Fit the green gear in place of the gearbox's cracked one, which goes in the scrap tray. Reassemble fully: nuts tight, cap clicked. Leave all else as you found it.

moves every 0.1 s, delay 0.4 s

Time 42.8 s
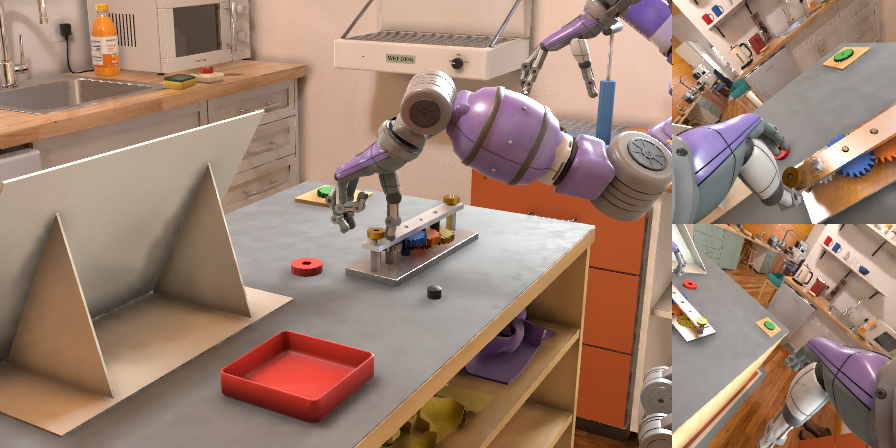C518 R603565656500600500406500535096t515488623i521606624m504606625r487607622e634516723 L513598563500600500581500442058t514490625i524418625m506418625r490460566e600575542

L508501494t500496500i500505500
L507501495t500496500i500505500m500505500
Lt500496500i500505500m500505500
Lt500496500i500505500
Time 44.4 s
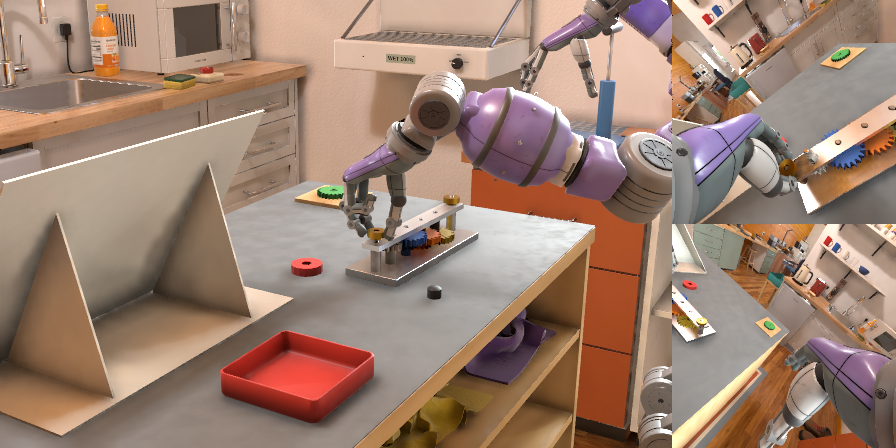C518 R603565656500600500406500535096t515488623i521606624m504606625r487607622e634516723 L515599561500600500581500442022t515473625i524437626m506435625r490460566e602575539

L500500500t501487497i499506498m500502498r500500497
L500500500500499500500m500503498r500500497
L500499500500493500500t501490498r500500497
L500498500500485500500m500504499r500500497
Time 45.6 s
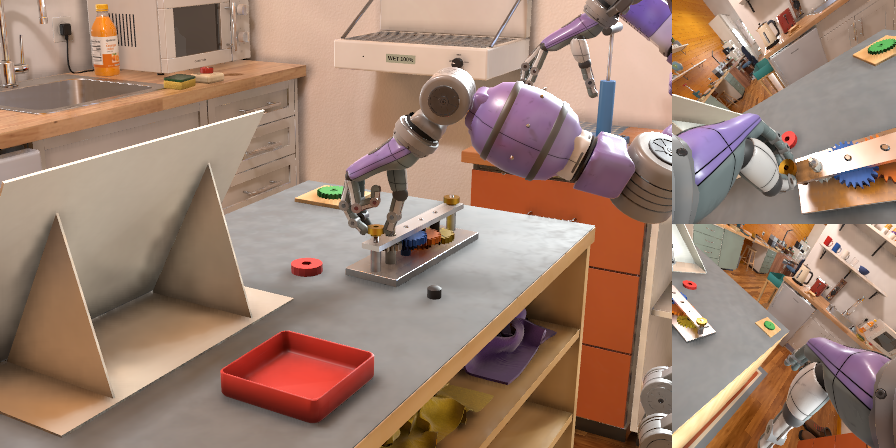C518 R603565656500600500406500535096t515488623i521606624m504606625r487607622e634516723 L515596562500600500595500467019t515471625i524438626m506437625r490459558e605574537

L478518536500510500500t501488497r500499500
L479520535499510500500t501489497i499507498m500504499
L482524530500509501500t501488497i499508498r500499500
L485527525500508501500t502486496m500505498
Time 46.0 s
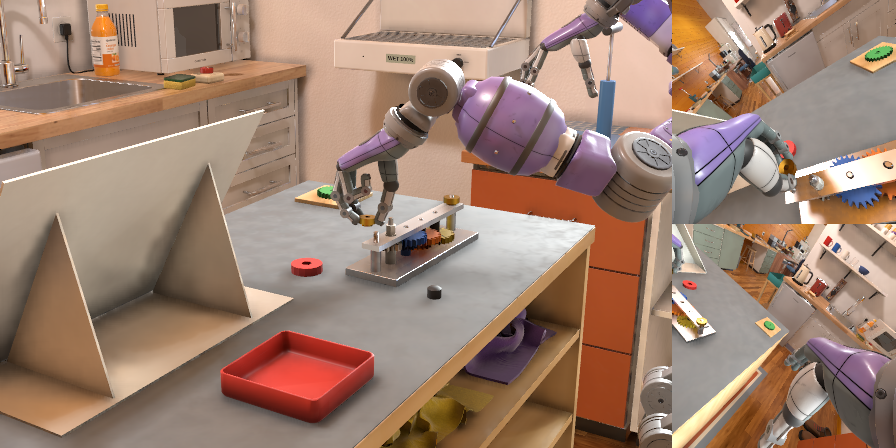C518 R603565656500600500406500535096t515488623i521606624m504606625r487607622e634516723 L510597570501600501592499460019t515471625i524437626m506437625r490458556e597577545

L490524515500506500500t502486497
L495520508500504500500
L499513502
L500507500500501501500
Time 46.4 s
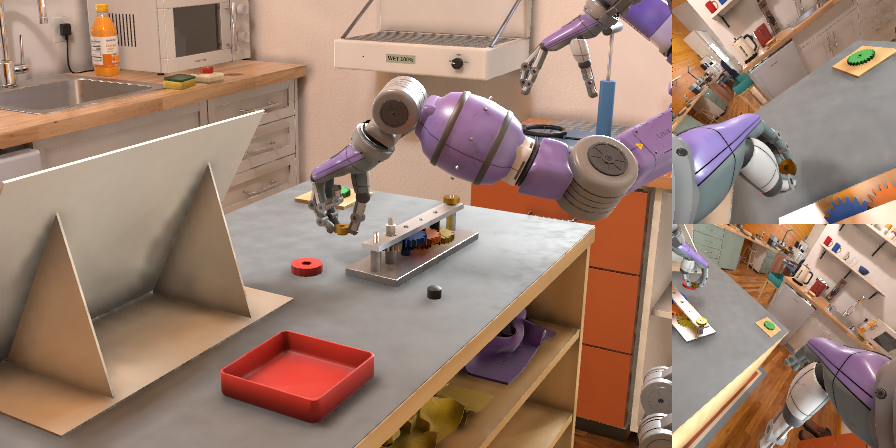C518 R603565656500600500406500535096t515488623i521606624m504606625r487607622e634516723 L502606584501600500585499447019t515471625i524437626m506437625r490457556e589580557

Lt501490498i499507498m500504499
hold
hold
Lt501495499i499503499m500502499
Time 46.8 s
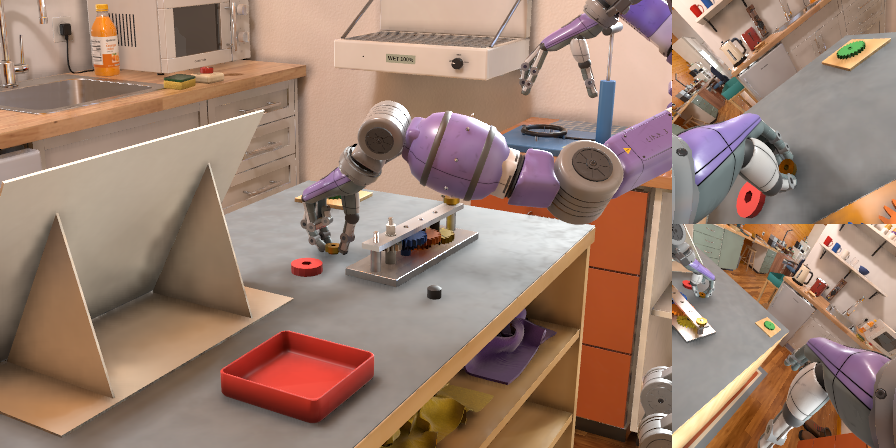C518 R603565656500600500406500535096t515488623i521606624m504606625r487607622e634516723 L500614587501600500582499443019t515471625i524437626m506437625r490457556e589582559

L500501500t500499500i499500500m500500499
Lt500501500i500499500m500499500
Lt500501500i500498500m500498500
Lt500502500i500498500m500498500
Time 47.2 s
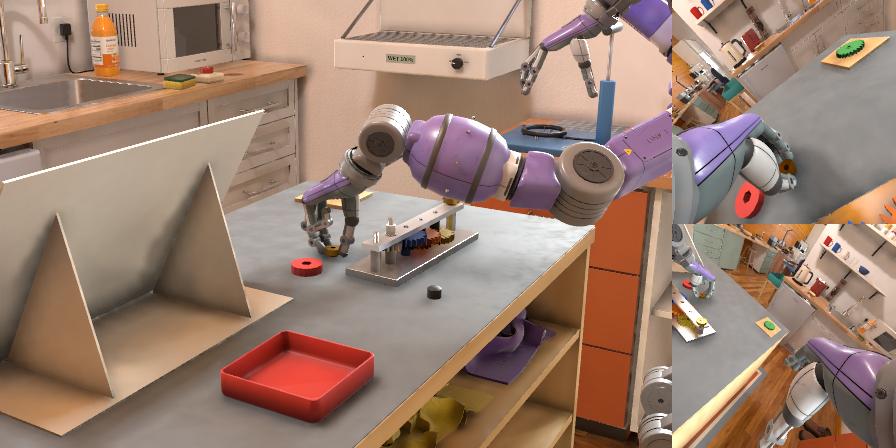C518 R603565656500600500406500535096t515488623i521606624m504606625r487607622e634516723 L500614587500600500582500443020t515472625i524437626m506437626r490457556e589582559

Lt500503500i500497500m500497500
L500499500t500507499i500492499m500492500r500502504
L500497500t500511499i500487499m500487500r500501505
L500494500t501513499i500485499m500485500r500501505
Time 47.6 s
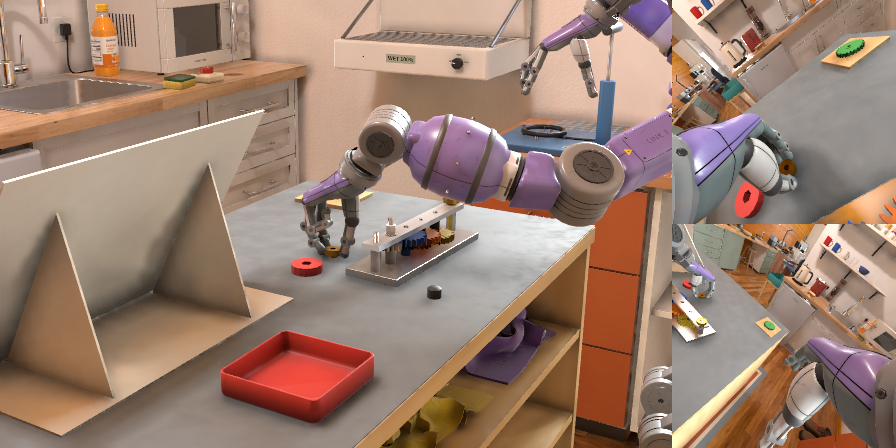C518 R603565656500600500406500535096t515488623i521606624m504606625r487607622e634516723 L500614587500600500582500443023t515474625i524435626m507435625r490457556e589582559

L501491500i500490500m500490500r500501505
L505484502t500505500r500501505
L512477506t500501500m500499500r500501504e504493489
L525476513
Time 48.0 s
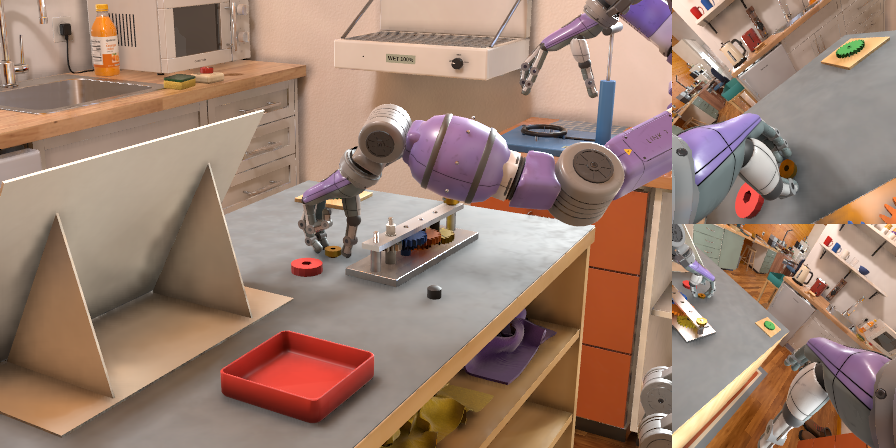C518 R603565656500600500406500535096t515488623i521606624m504606625r487607622e634516723 L500614587500600500582500443042t514482625i524425625m507425625r490458560e589582559

L538478519
L545482523
L547483524
L547485524
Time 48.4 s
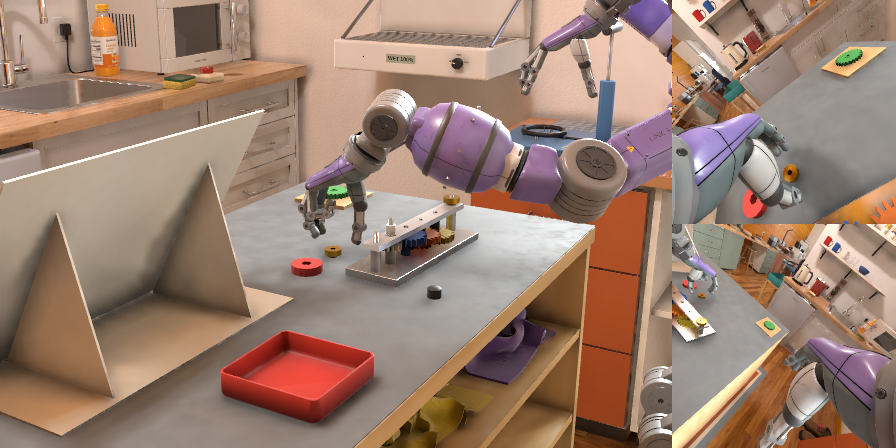C518 R603565656500600500406500535096t515488623i521606624m504606625r487607622e634516723 L504606589500600500582500443056t515489624i524418625m507418625r490459565e591580554

L548485524501501499500
L547486524
L544488522
L534495518
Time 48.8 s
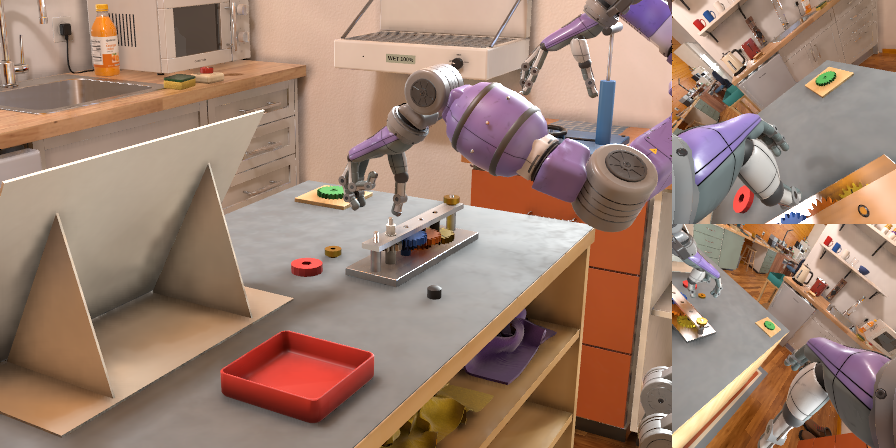C518 R603565656500600500406500535096t515488623i521606624m504606625r487607622e634516723 L523598598499600500582500443056t515489624i524418625m507418625r490460566e598580545

L523502511
L512505506
L503504502
L500503500
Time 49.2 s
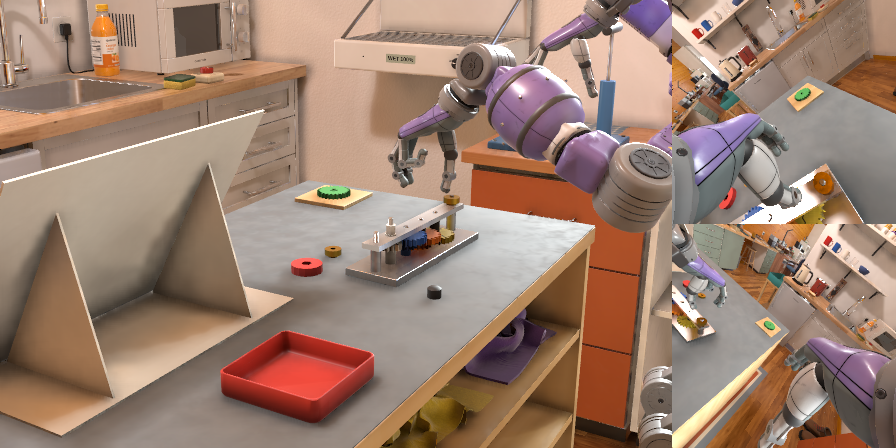C518 R603565656500600500406500535096t515488623i521606624m504606625r487607622e634516723 L542592608499600500582500442056t515489624i524418625m507418625r490460566e602578540

L499502500
hold
L500500500
hold
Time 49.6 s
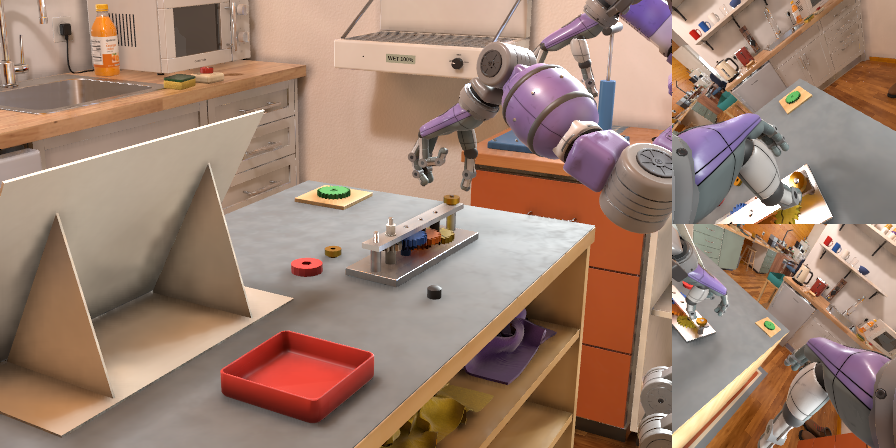C518 R603565656500600500406500535096t515488623i521606624m504606625r487607622e634516723 L547594610500600500582500442056t515489624i524418625m507418625r490460566e603578539

L500500500
L500502500
L501508500
L502514499499501501500
L502513499
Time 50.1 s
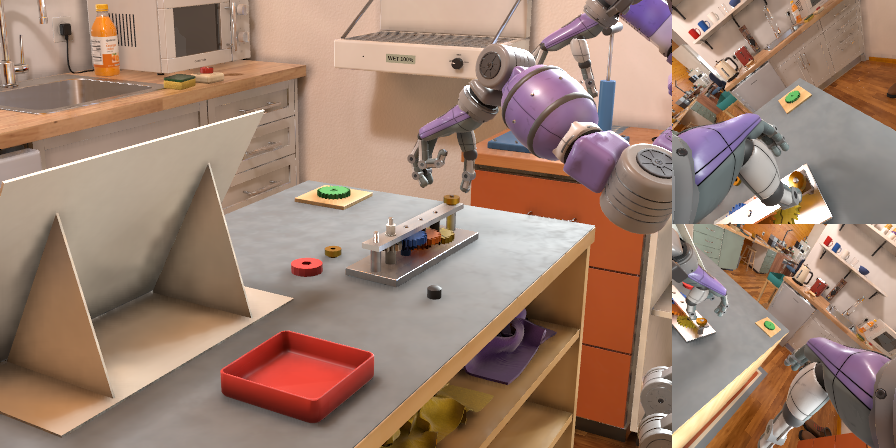C518 R603565656500600500406500535096t515488623i521606624m504606625r487607622e634516723 L547595610500600500582500442056t515489624i524418625m507418625r490460566e603579539

L501509501
L500504509
L499501517
L495499517
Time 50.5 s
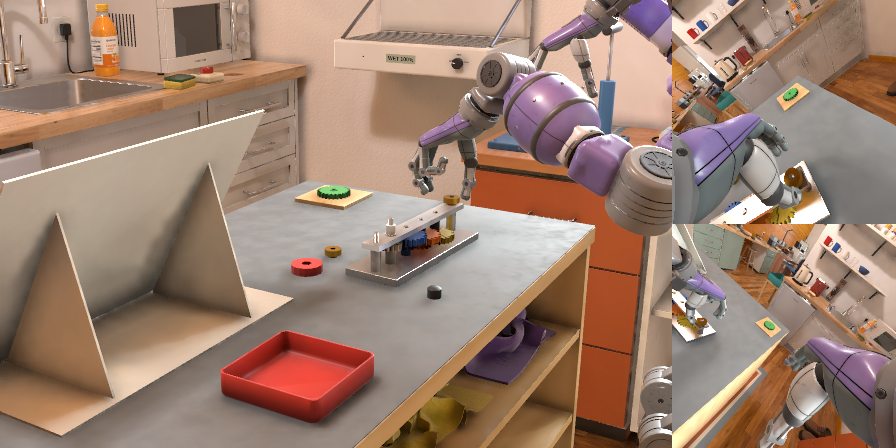C518 R603565656500600500406500535096t515488623i521606624m504606625r487607622e634516723 L547599610500600499581500441056t515489624i524418625m507418625r490460566e605579538

L490500513
L487500507
L486500502
L486500497t497496500
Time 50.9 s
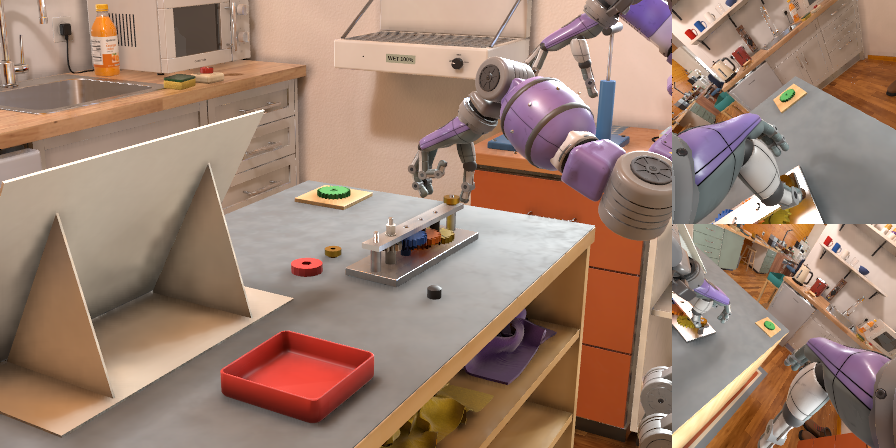C518 R603565656500600500406500535096t515488623i521606624m504606625r487607622e634516723 L546600615500600499581500441057t516490624i524418625m507418625r490460566e602582542

L487500493t494495500
L490500488t490494500e503494495
L494500485t487497500
L501501484t487502500
